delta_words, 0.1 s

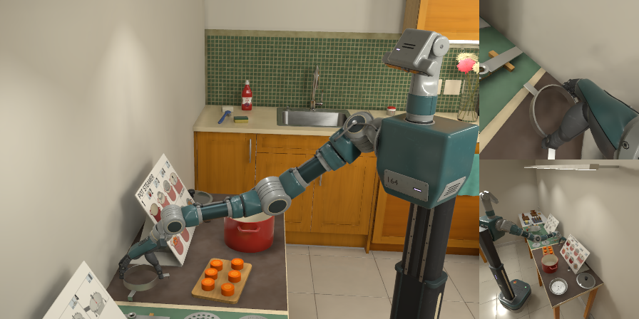R -297 865 1281, 1 100 2, -100 1 1, 96, tips 15 -13 122, 21 110 121, 4 107 125, -12 104 122, -28 103 103. Base. Camera 912, 1 34 94, 100 -2 0

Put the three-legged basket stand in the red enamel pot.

R up 21 tipaway 0 close 5t500510502i500495501m500491501r500500500l500500500 B500500500
